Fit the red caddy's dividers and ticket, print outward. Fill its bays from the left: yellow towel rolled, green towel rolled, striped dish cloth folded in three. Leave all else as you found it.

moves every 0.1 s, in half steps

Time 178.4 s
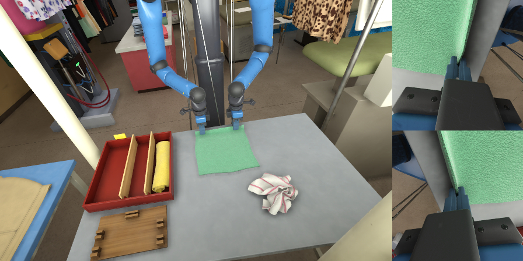C541 R488674441500600499506499400005e439602502 L533673443500600499494501600005e577597508

R500464477531500503500 L502464477530500501500
R501476468535500505500 L502474467534500500500
R502490462535500503500 L502490460536500501500
R502504462535500503500 L502506460536500501500
R502518467531500503500 L502518467532500501500
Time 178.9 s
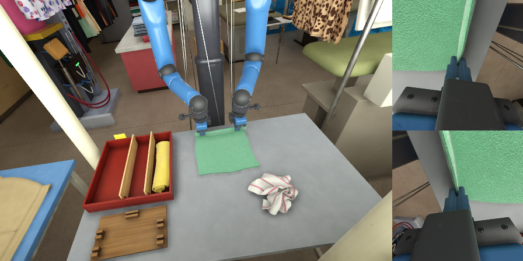C541 R489669432498595530506530405004e452603485 L534669435498595530494470595005e562603492

R502524477525500501500 L502524477525500501500
R501520498515500501500 L501520498515500501500
R499510515506500500517 L499512515506500500517
R498502512498500499500 L499504513498500499500
R498498499494500500538 L500498500494500500538
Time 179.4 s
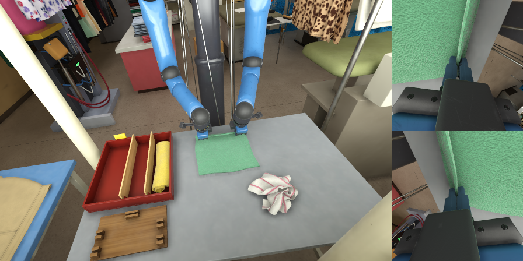C541 R489673431498591541506541409011e456603477 L534673434498591541494459591015e559603484

R501500492494500500500 L500498489492500499500
R502500488492500499535 L501498485492500499530
R501494485487500499500 L502496488489500500500
R500488489483500500500 L502490490483500500500
R501474492473500498500 L498474493473500498500
